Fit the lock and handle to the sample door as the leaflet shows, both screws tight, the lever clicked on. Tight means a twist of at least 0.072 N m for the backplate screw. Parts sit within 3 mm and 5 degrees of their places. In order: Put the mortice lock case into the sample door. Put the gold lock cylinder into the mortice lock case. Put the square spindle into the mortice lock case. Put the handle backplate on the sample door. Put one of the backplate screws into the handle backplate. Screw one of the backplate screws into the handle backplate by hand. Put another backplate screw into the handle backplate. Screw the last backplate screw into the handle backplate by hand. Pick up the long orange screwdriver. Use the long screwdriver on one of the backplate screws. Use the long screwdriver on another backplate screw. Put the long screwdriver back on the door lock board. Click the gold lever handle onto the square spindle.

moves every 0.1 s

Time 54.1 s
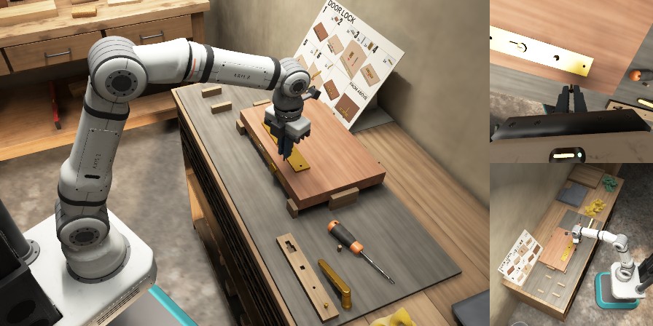C544 R525688451500600499570499428008e442604421

R493499548501480500500
R492499548501479500500
R492498548500479500500
R492497548500479500500
R492498548500480501500
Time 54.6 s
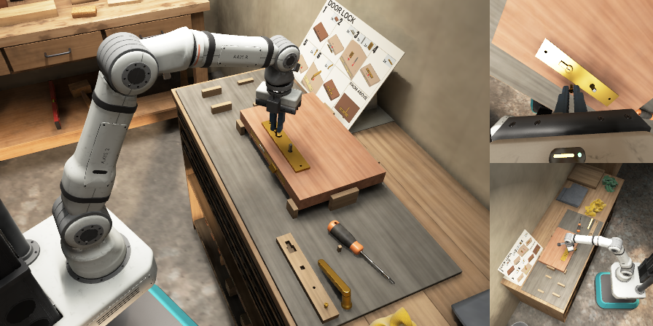C544 R521687478501600499592499461008e444607431

R492501547501480500500
R493504544501482500500
R495509532500486500500
R497513520500491500500
R498511509
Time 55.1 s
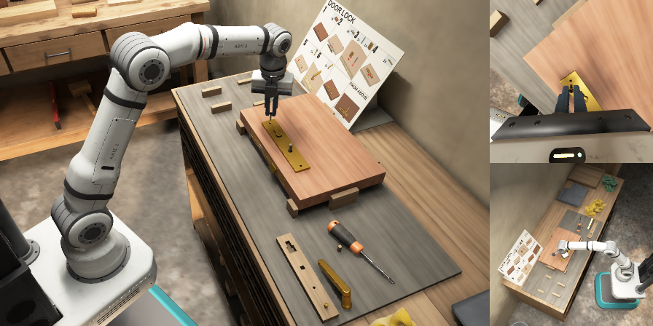C544 R518690497500600499599500487008e447612440

hold
hold
hold
hold
R501501498
R501503498
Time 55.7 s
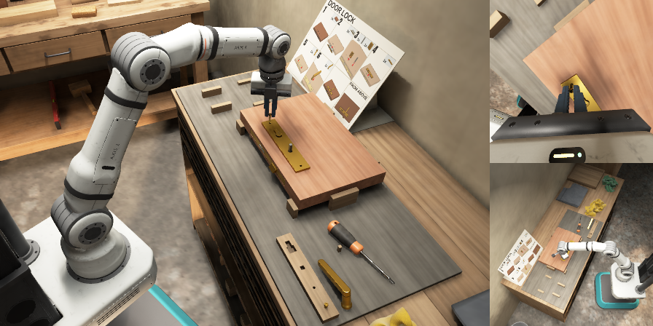C544 R518691497500600500599500488008e448612441

R501505498500500501500
R500506499
R500506500
R500506500
R500506501
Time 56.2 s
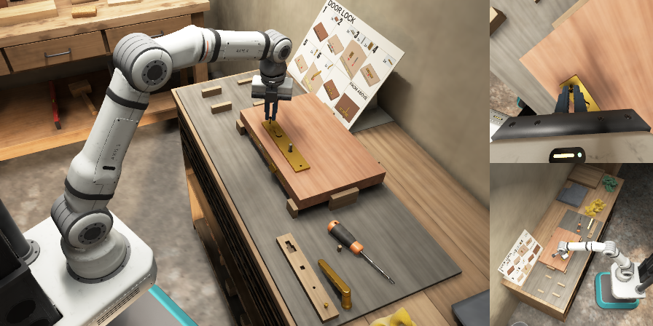C544 R518694497500600500599500488008e448613441

R500507500
R499507500
R499508500
R500505500
hold
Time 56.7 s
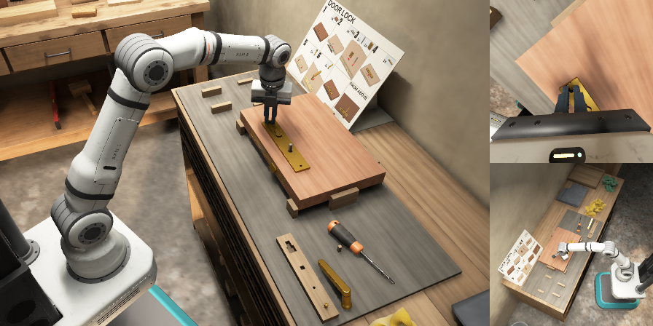C544 R518697497500600499599500488008e449613442

hold
R501500500500523500500
R501500500500546500500
R501500500500559500500
R501500500500560499500
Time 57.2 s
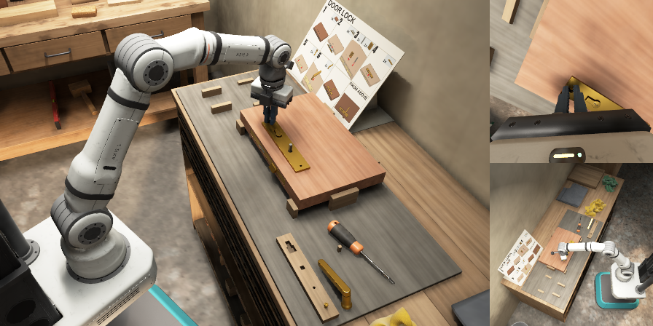C544 R518697497499600500582500442008e449613441

R501500500500560499500
R501500500500560500500
R501500500500560500500
R501500500500560500500
R501500500500560500500
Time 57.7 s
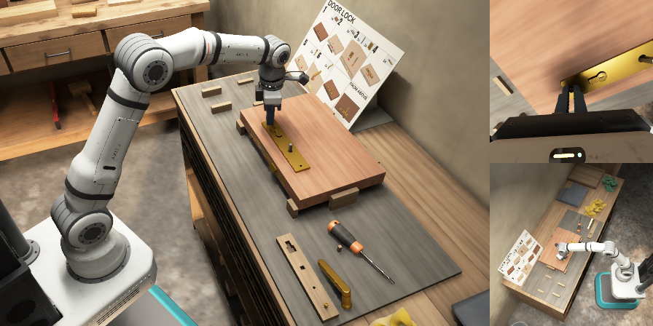C544 R518697497500600500493500400008e449613442

R501500500500560500500
R501500500500560499500
R501500500500560499500
R501500499500561500500
R501500499501560500500
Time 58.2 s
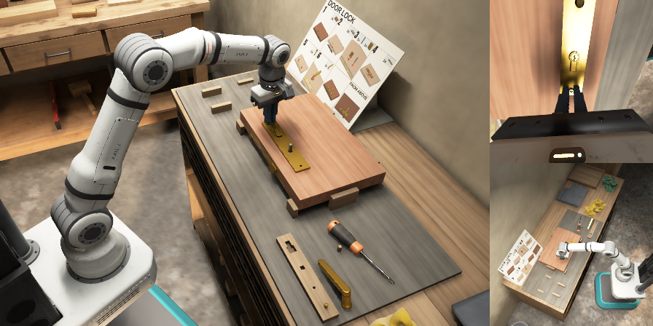C544 R518697497500600499410500455008e449613442

R501500499500560500500
R501500499500560500500
R501500499499560500500
R501500499500556500500
R501500499500537500500
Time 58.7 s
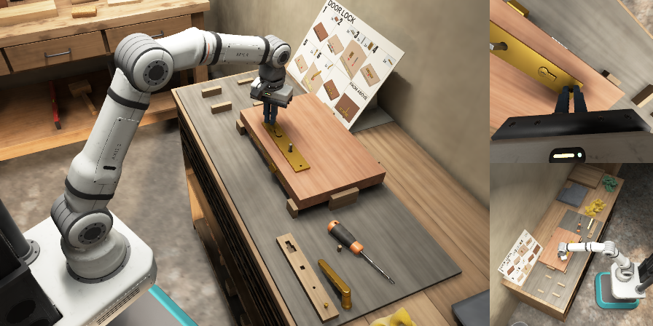C544 R518697497500600500411500545008e449613441

R501500499500516499514
R501500499499503499506
hold
hold
R499500500500496500500
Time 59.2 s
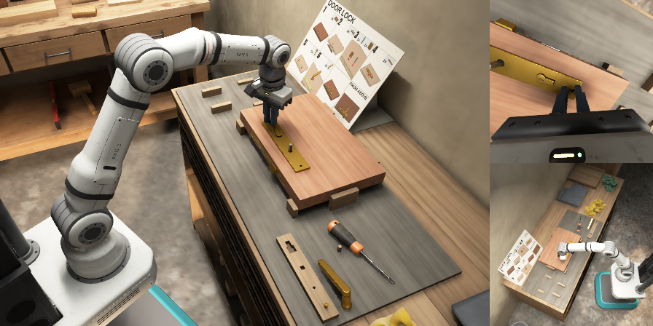C544 R519698497500600499423501564014e449613441

R499500500500477500500
R500500500500455500500
R500500500500442500500
R500500500500440500500
R500500500500440500500
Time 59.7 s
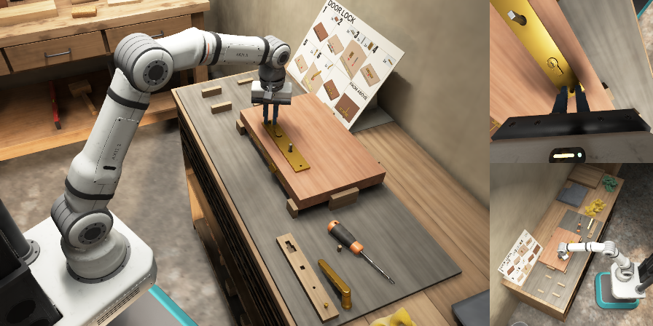C544 R518698497500600500400500498014e449613441

R500499500500439500500
R500500500500439500500
R500500500500440500500
R500500500500440500500
R500500500500440500500
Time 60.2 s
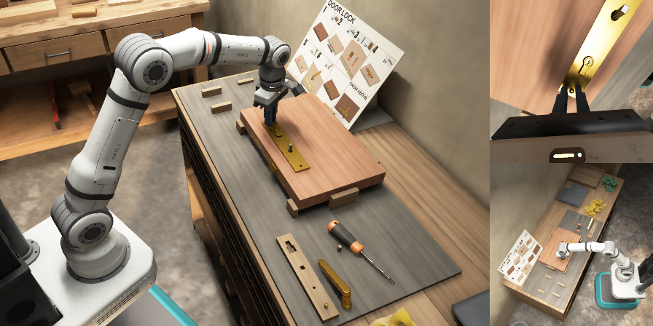C544 R518698497500600500452500412014e449613441

R499500500500439500500
R499500500500439500500
R500499500500440500500
R500499499500440500500
R500500499500440500500
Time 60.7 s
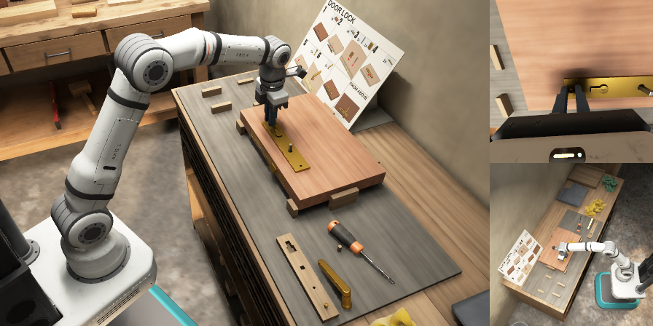C544 R518698497500600500552500414014e449613441

R500500500500439499500
R500500500500439499500
R500500500500439500500
R500500500500440500500
R500500500500440500500
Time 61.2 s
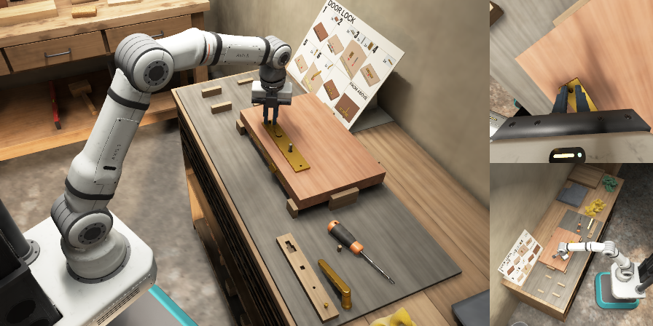C544 R518698497499600500600501492014e449613441

R499500500500440499500
R499500500500440499500
R500500500500440500500
R500500499500439500500
R500500499500439500500
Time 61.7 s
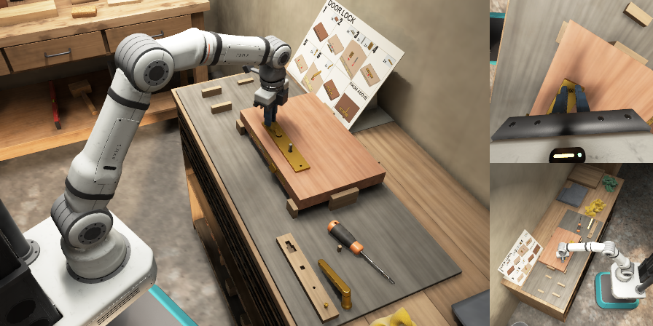C544 R518698497499600500557501582014e449613442

R500499500500440499500
R500499500500440499500
R500500500500443500500
R500500500500463500500
R500500500500485500500
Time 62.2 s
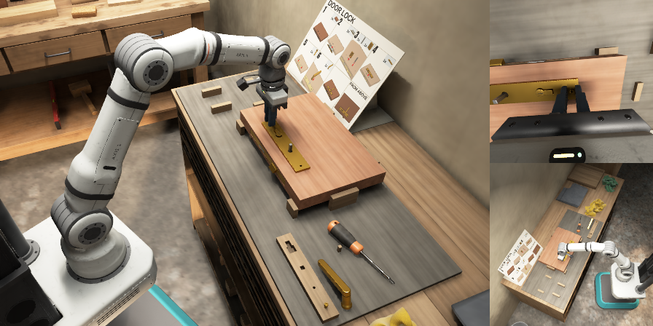C544 R518698497500600499458501591014e449613442

R500500500500497500500
R500499500500500500486
R500500500
hold
hold
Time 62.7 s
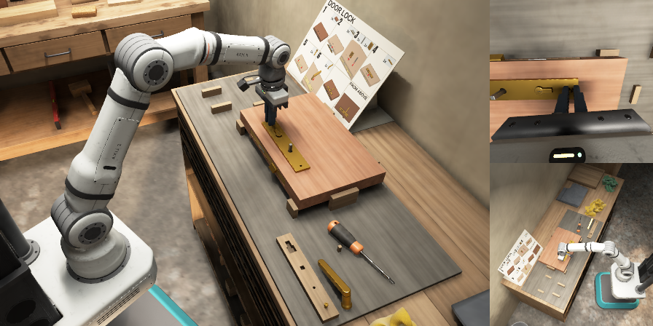C544 R518698497500600499456501590008e449613442

R500500499500504500500
R500500499500523500500
R500500499500545500500
R500500499500557500500
R500500499500560500500
